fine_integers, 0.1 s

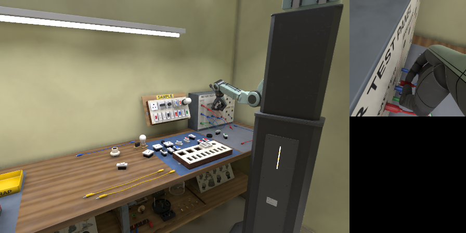R 366 616 170, -8 45 -89, 90 -36 -26, 0, tips 22 40 129, 25 66 131, 8 53 78, -13 51 69. Base. Camera -1071 -144 551, 74 62 -26, 65 -76 0
36648,61641,17047,-22658,-14506,-2521,1,2228,4035,12904,2515,6576,13118,829,5317,7791,-1340,5118,6883,0,0,0

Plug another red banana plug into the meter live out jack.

36739,61977,17167,-22637,-14505,-2548,0,2284,4526,12728,2576,6130,12887,829,5316,7846,-1341,5066,6938,10,0,4
